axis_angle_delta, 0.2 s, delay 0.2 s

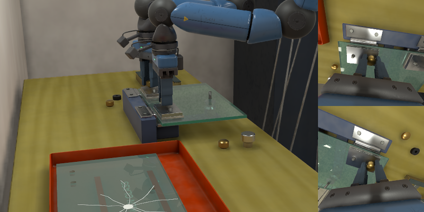R 462 -121 90, 0 0 -100, 53 -85 0, 25. L 461 69 89, 0 0 -100, -5 -100 0, 25. Base. Camera 747 1277 454, -21 -93 -30, -97 23 -3

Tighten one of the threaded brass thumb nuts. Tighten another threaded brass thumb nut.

right position: 0.0 0.0 -0.1; rotation: 0.01 -0.03 -1.00 3.6; gripper: 4.0
left position: 0.1 0.1 0.0; rotation: 0.02 0.00 -1.00 3.8; gripper: 4.0
base: 0.0 0.0 0.0
